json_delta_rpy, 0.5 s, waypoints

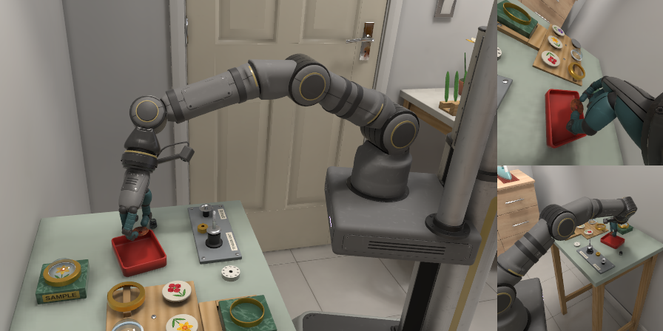R 551 330 874, -4 0 -100, 18 98 -1, 13, tips 14 21 91, 15 56 92, 5 37 55. Base. Camera 314 1001 1368, 6 -89 -45, -100 -8 4

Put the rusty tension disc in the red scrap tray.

{"arm": {"position": {"x": 2.0, "y": 0.2, "z": -14.0}, "rotation": {"roll": 0.3, "pitch": -0.4, "yaw": 0.0}, "grip": 0.00, "thumb": {"thumb_x": -0.2, "thumb_y": 2.0, "thumb_z": -1.4}, "index": {"index_x": 0.7, "index_y": -4.5, "index_z": -1.8}, "middle": {"middle_x": 0.0, "middle_y": 0.0, "middle_z": -0.1}}, "base": {"forward": -0.1, "left": 0.0, "turn_left": 0.0}}
